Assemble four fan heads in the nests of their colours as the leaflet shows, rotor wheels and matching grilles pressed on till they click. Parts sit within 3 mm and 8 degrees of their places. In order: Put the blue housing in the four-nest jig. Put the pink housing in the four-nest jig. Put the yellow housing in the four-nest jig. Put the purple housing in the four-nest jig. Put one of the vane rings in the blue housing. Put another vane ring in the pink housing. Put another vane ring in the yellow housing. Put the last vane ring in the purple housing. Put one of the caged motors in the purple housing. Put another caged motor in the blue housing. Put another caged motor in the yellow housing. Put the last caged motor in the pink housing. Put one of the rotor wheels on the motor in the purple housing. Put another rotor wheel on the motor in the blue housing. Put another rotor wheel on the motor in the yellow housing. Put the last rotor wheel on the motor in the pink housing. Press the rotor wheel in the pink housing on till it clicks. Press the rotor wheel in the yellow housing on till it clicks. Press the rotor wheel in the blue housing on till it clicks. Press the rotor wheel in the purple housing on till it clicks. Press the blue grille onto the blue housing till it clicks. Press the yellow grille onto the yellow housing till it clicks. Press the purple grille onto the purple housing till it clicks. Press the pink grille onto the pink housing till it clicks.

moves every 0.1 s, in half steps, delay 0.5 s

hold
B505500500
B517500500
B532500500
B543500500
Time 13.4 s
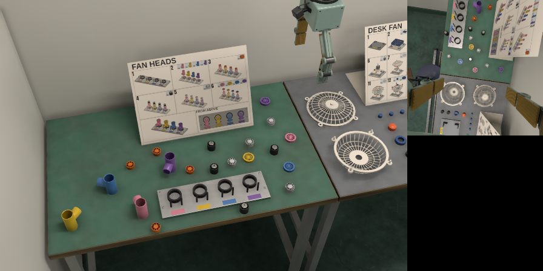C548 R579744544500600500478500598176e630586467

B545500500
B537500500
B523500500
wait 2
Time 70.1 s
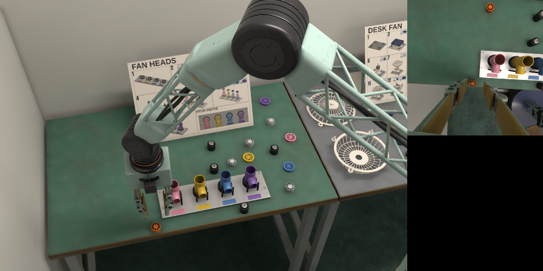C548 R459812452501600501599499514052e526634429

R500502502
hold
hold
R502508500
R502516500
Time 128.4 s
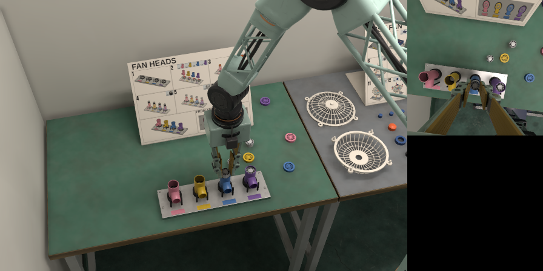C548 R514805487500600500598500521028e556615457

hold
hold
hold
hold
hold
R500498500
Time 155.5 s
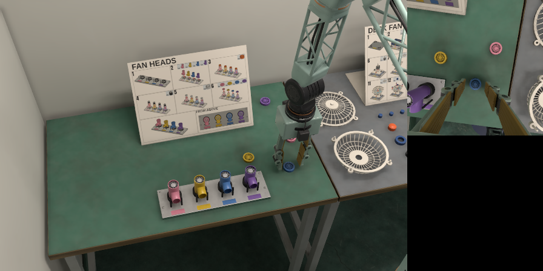C548 R569824509500600500598500522063e581623492

hold
R500502500500500500467
hold
R500500500
hold
hold
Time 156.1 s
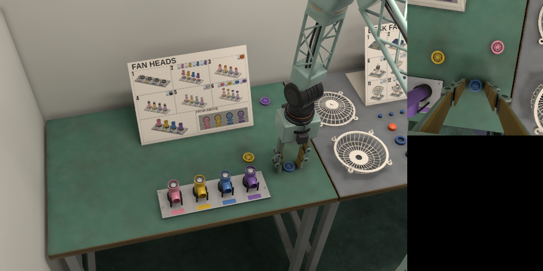C548 R569826509500600500598500522063e581625493

hold
hold
hold
R500492500
R500480500
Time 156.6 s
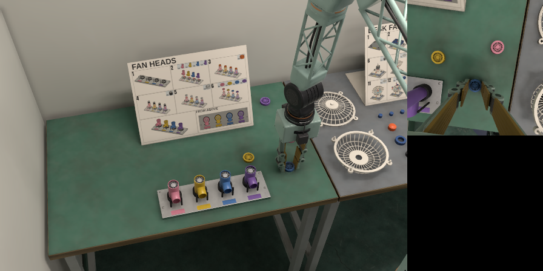C548 R569826509500600500598500522038e580625494

R493456497
R481432493
R457418483
R424424472
R399440462
R387454456
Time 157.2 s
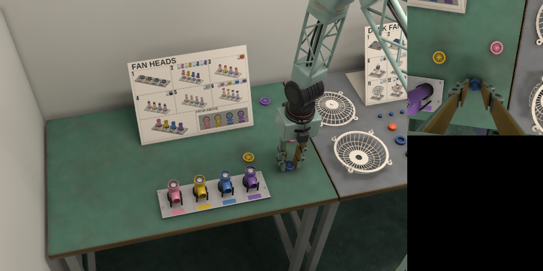C548 R569822509500600500598500522038e582621491

R383466454
R379474453
R385484454
R396494458
R413502464
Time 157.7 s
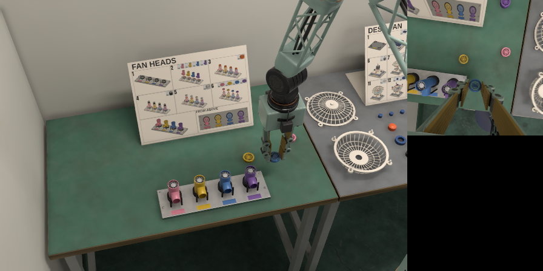C548 R548803501501600501598498521038e576608470

R430510471
R453518483
R476522492
R493516497
hold
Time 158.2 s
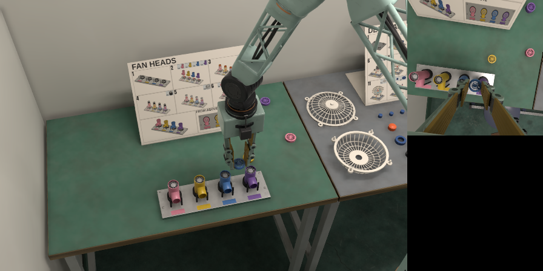C548 R520799490502600501598498521038e562610457

hold
hold
R500504500
R500508500
R498510500
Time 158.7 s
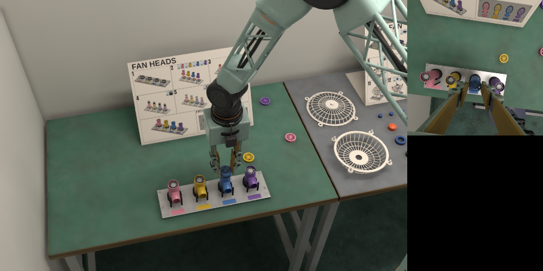C548 R513803487500600500598500522038e557613456

R500510500
R500510500
R500510500
R500510500
R500510502
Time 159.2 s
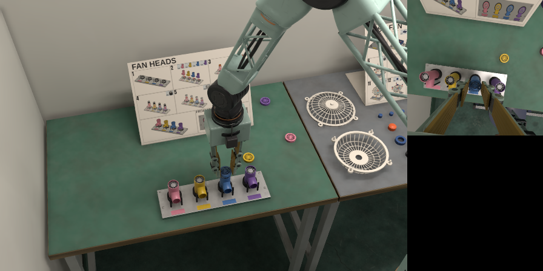C548 R513804487500600500598500522038e557614457

R500508502
R500508500
R500512500
R500516500
R500518500
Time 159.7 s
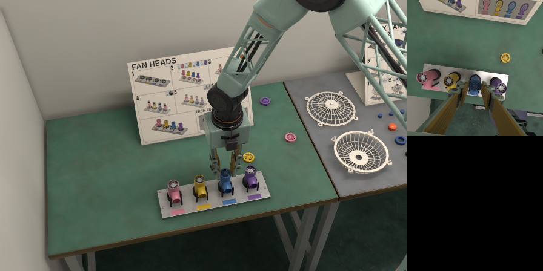C548 R513807487500600500598500522038e555616458

R500518500
hold
R500518500
R500516500
R500512500
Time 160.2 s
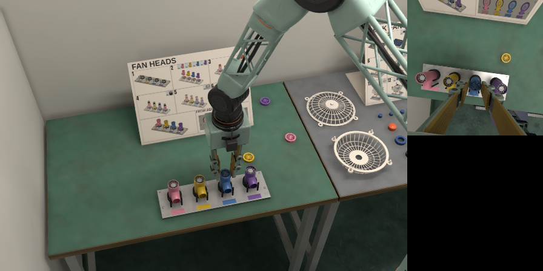C548 R513807487500600500598501521038e555616458

R500508500
R500504500
R500500500
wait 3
R500502500500500500525
hold
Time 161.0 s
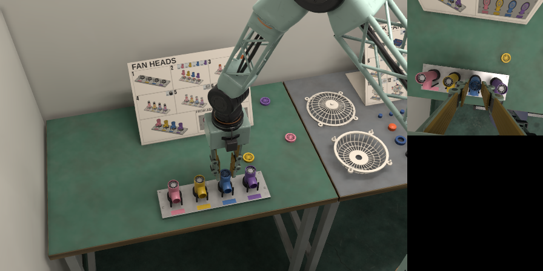C548 R513807487500600500598500521038e555616458

hold
R500500500
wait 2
R500498500
R500488502
R503478506
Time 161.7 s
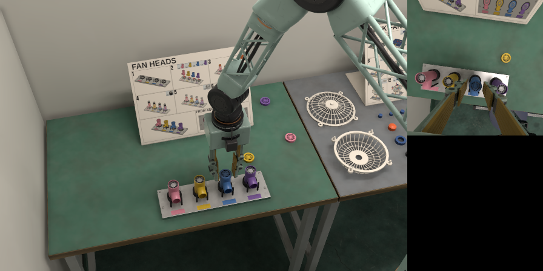C548 R513808487500600500598500521063e555616458

R516472524
R529474544
R548490569
R559508588
R564526593
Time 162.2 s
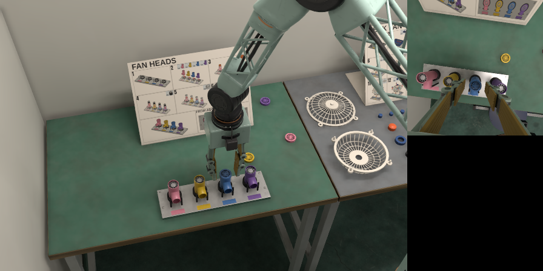C548 R514805488500600500598500522063e557615458

R561538587
R548550571
R535556555
R523554531
R512548514
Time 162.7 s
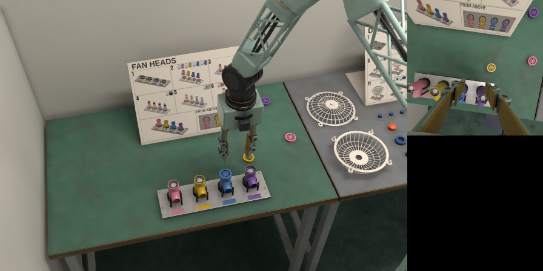C548 R527804507499600499598501522063e567615470

R503536504
R500524500
hold
hold
R500500500502500500500
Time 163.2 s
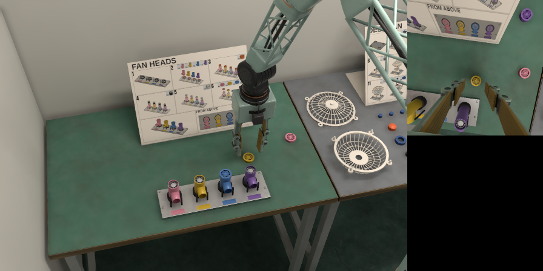C548 R535818520499600498598501521063e569626484

hold
hold
R500508500
R500516500
R498522500
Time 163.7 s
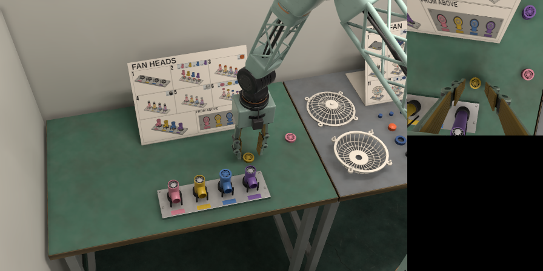C548 R535821520500600500598500522063e567628485

R500522500
R500518500
R500510502
R498504500
hold
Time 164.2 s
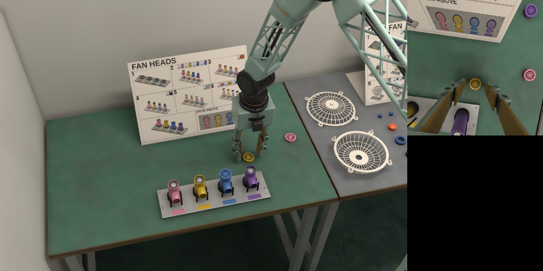C548 R535824520500600500598500522063e566630486

R500500500
hold
hold
hold
R500500500500500500467
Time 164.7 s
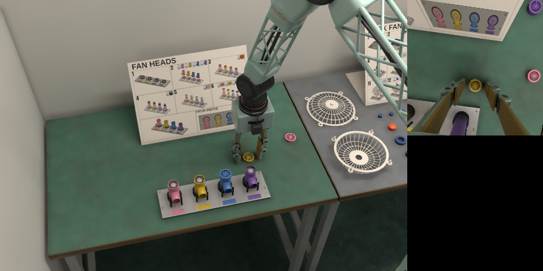C548 R535827520500600500598500522063e565632487

hold
hold
hold
hold
hold
R500494500
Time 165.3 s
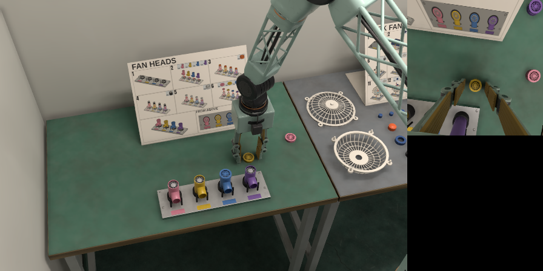C548 R535826520500600500598500522057e565632487

R500480500
R495458495
R486434488
R469422473
R445422450
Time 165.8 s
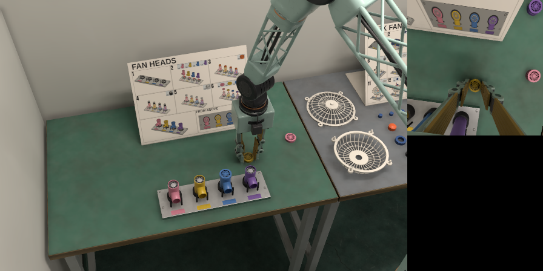C548 R535826520500600500598500522038e565632487

R424436433
R412452423
R408466420
R406474418
R412484423
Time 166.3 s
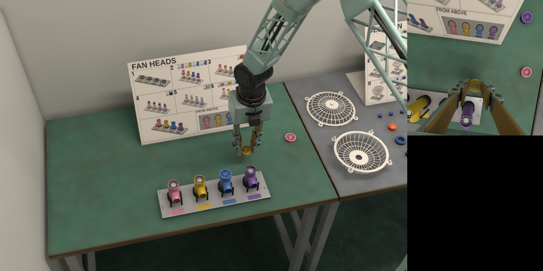C548 R528809514499600501598501521038e567619475

R422492430
R434502442
R448512456
R467518473
R486520486
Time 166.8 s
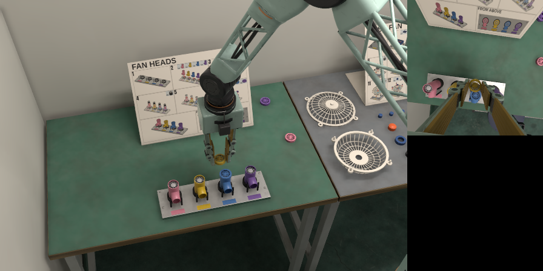C548 R505799493501600501598498521038e555615456

R495514495
hold
R500502500
hold
hold
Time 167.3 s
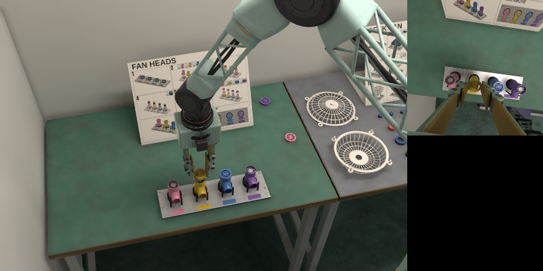C548 R493802482501600501598499522038e548618450

hold
hold
R500504500
R500508502
R500510502
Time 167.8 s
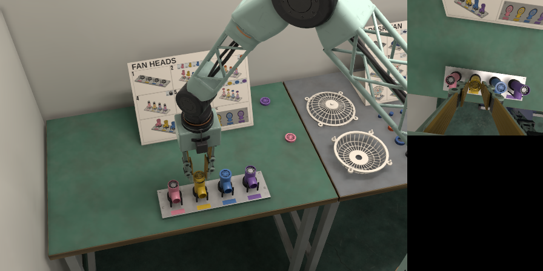C548 R493803482500600500598500522038e547619450

R500510500
R500510500
R500510500
R500510500
R500510500
R500510500
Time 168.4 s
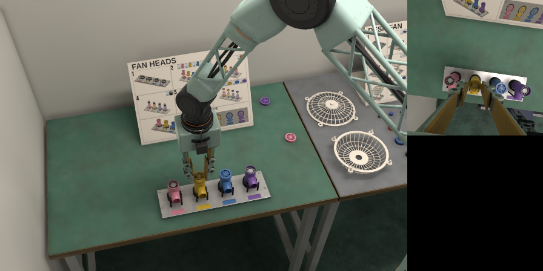C548 R493805483500600500598500522038e547620451

R500510500
R500514500
R500516500
R500518500
R502518500
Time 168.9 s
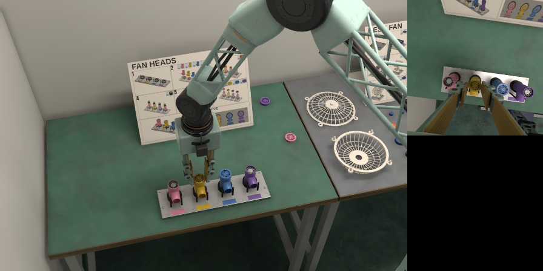C548 R493807483500600500598500522038e546622452

hold
hold
R500514500
R500508500
R500504500
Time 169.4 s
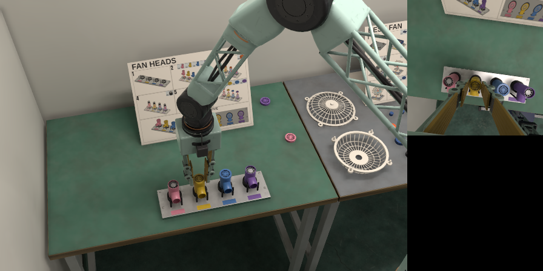C548 R493808483499600500598501522038e545622452

R500500500
hold
hold
R500500500500500500524
hold
hold
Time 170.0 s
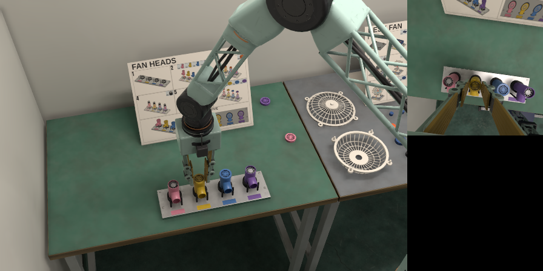C548 R492807483500600500598500522038e546622452

hold
hold
hold
hold
R500490500
R500472500
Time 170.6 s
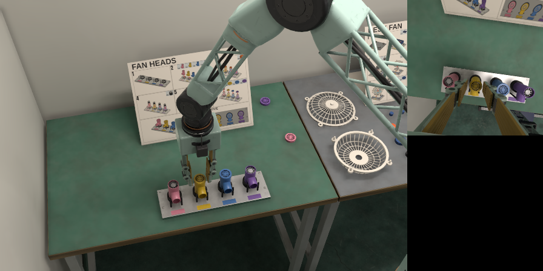C548 R493807483500600500598500522062e546622452

R508454509
R516442524
R531436552
R548436581
R559438600
R561442603
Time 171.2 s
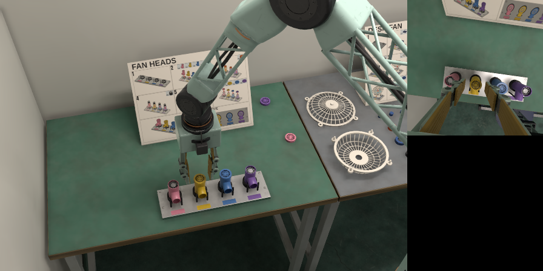C548 R493802483500600500598500522062e548618450

R560444606
R562448609
R564452607
R564454609
R565458611
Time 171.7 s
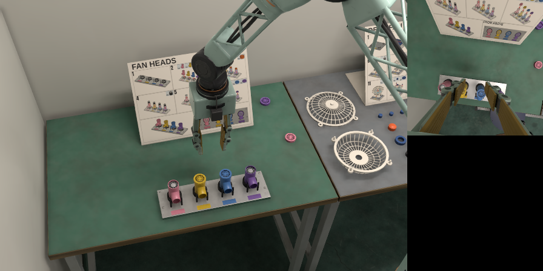C548 R506785504499600499598501522062e565608459

R565462613
R565470613
R567478615
R567490615
R568502617
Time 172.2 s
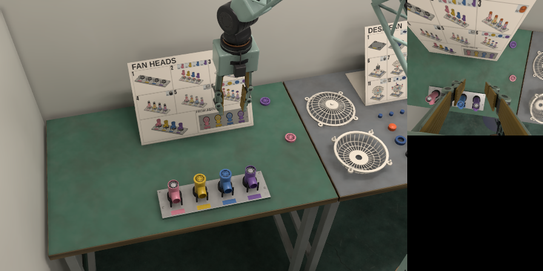C548 R523771534499600499598502522062e581605471

R565522613
R564546605
R554574593
R542600574
R528620550
